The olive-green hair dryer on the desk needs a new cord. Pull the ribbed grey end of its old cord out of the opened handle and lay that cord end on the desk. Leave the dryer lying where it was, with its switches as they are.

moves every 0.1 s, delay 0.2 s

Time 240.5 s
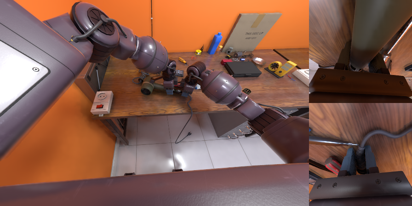C555 R548628355493600502471500404021e606590288 L526627360520598495521501598039e463529318

R504501496499512500500
R504501496499514500500
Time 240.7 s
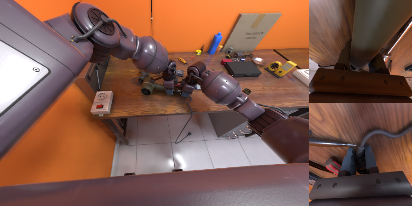C555 R548628355493600502466499406021e606590288 L526627360520598495521501598039e464529318

R504501496498515500500
R505501497498516500500
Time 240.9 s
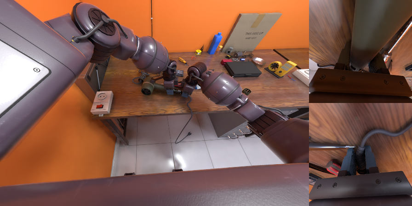C555 R548628354493600502459499409021e606591287 L527627360520598495521501598039e464529318

R505501497498516499500
R505501498498516499500
